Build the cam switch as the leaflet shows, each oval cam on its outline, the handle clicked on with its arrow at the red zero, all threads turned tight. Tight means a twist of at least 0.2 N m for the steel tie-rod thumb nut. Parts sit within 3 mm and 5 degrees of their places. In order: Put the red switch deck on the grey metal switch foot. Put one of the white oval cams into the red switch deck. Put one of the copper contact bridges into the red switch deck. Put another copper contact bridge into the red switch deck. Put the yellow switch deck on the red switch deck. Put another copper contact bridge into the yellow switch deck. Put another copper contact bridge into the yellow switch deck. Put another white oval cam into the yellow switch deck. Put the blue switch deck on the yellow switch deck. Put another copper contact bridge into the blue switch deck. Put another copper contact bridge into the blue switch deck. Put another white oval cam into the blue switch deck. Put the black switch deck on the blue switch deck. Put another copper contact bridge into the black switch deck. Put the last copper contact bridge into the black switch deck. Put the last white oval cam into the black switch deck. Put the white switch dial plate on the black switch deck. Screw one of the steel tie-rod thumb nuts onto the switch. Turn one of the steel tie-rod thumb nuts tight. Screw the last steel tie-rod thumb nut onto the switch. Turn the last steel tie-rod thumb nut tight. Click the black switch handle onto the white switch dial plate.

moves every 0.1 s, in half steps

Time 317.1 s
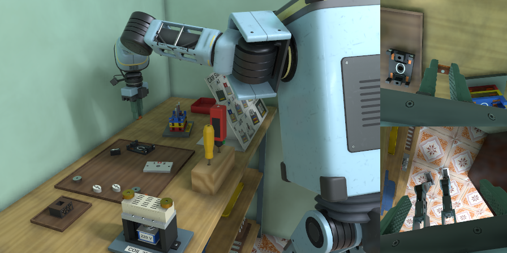C524 R625573539500600501598500518110e692552550 L445622556500600500554500584019e464533490

L580470528500570500500
L580470525499572498500
L581470522499572498500
L582472521500572500500
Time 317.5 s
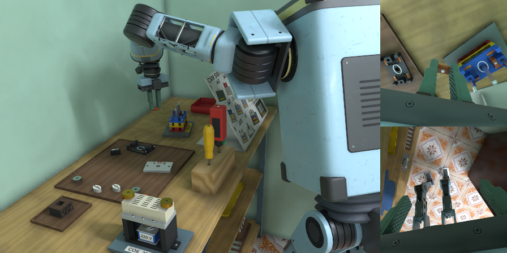C524 R625573539500600501598500518110e692552550 L462616561500600499590500544019e467528492

L582474521500572500500
L577480520498568501500
L561498514498554501500
L541518510499536498500
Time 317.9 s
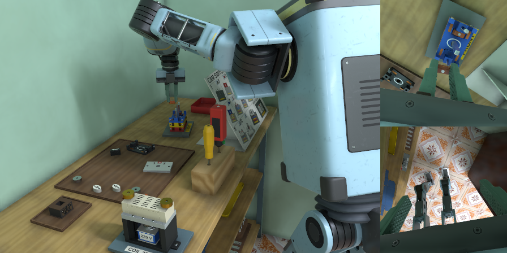C524 R625573539500600501598500518110e692552550 L479612566499600499600501496019e471525497

L521544505499518498500
L507558503
L500554500
L500540500
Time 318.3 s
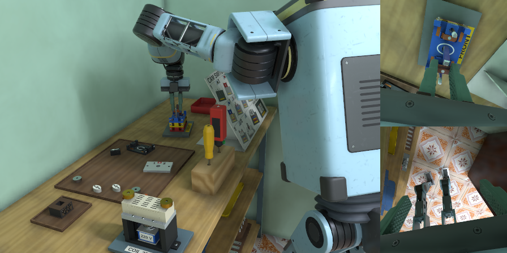C524 R625573539500600501598500518110e692552550 L481623566499600498599500488019e472530501

L500520500
hold
hold
hold
L499502498500502500500
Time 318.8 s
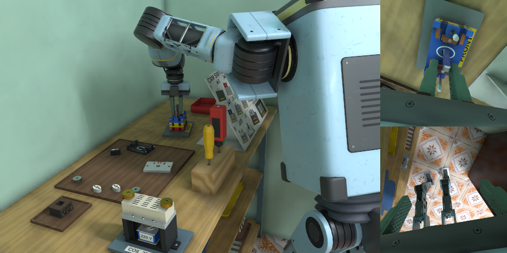C524 R625573539500600501598500518110e692552550 L481625566499600498599500489019e472532501

L499506498
L498510497
L498510497502500499500
L499510496
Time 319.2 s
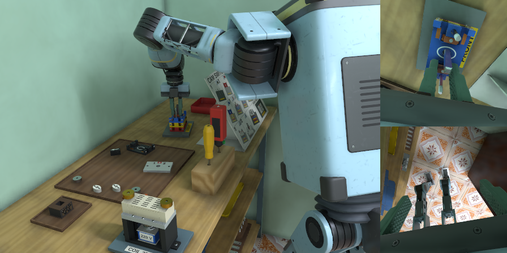C524 R625573539500600501598500518110e692552550 L481627566500600499599500488019e472532501

L499508496
L499508498
L500508500
L500506500
